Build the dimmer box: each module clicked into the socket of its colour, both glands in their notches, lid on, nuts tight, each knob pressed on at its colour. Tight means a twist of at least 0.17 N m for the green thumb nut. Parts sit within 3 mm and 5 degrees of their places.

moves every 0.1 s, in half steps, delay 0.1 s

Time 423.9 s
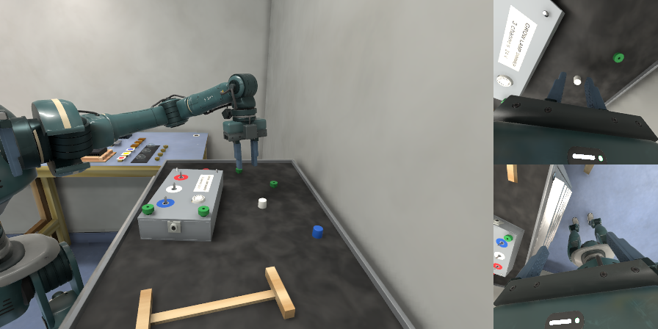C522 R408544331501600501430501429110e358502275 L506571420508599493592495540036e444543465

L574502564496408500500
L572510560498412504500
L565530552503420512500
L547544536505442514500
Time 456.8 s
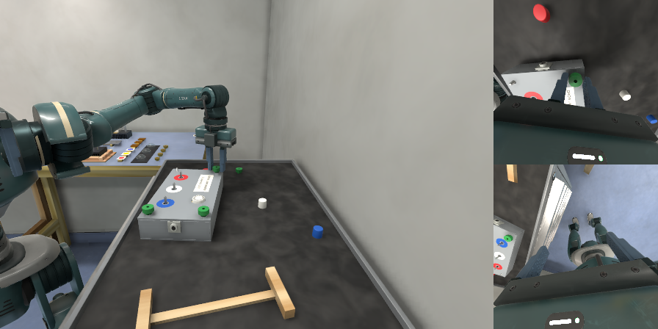C522 R408545331501600501430501429110e358503276 L483580433500600500595500468029e422535476

L500500500500392498500e498490498
L500500500500392500500
L500498500500392500500
L500500500500392498500
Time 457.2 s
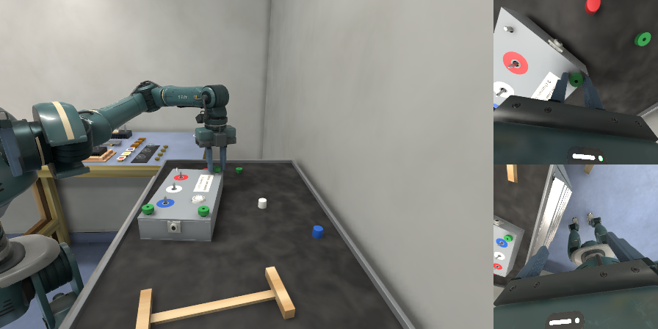C522 R408544331501600501430501429110e358503276 L483580433500600500585500552029e421532475

L500500500500392498500e494488499
L500500502498392498500
L500500500498392498500
L500500500500392498500
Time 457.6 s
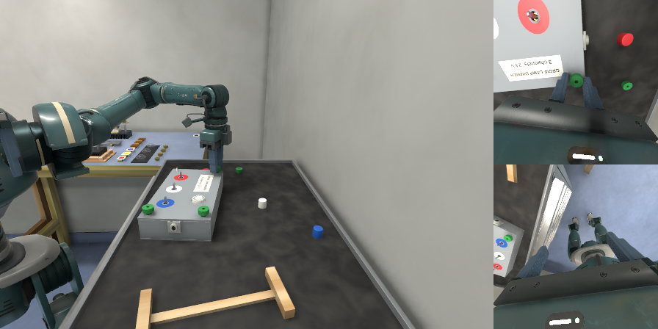C522 R408545331501600501430501429110e358503276 L483580433500600500524500597029e420529475

L500500500500392500500e498482496
L500500500500394500500
L500500500498394498500
L500500500500392498500
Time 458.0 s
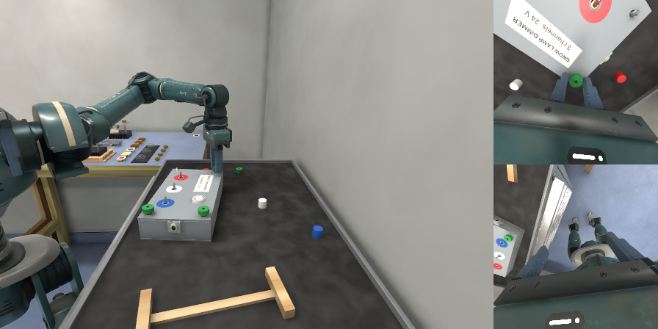C522 R408544331501600501430501429110e358503276 L483580433500600500450500586029e420525474

L500498500500396498500e497480492
L500500500500414500500
L500500500498440500483
L500500500500488500500
